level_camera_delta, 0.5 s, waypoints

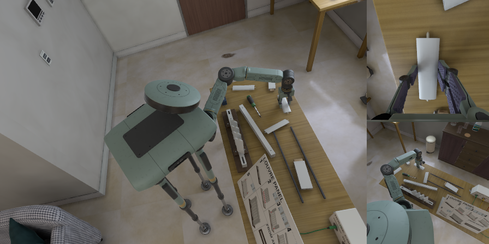R 342 1351 1011, 0 100 0, -100 0 -5, 45. Base. Camera 2170, -21 79 58, 97 26 0

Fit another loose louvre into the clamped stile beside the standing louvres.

R500446500500500500485 B500500500
